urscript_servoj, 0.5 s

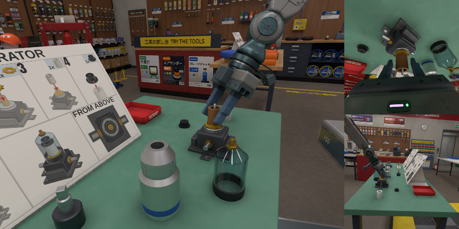R joints 31 15 43 129 12 9 -34, 525 110 893, 46 28 -84, -52 86 0, 49. Torso joints 411. Camera 518 579 1085, 21 -90 -38, -98 -22 -3
servoj([0.5351, 0.2629, 0.7432, 2.2515, 0.2145, 0.1638, -0.6019])
rq_move(141)
set_torso([0.411])

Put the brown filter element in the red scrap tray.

servoj([0.5784, 0.2182, 0.7829, 2.2292, 0.2413, 0.2282, -0.6121])
rq_move(208)
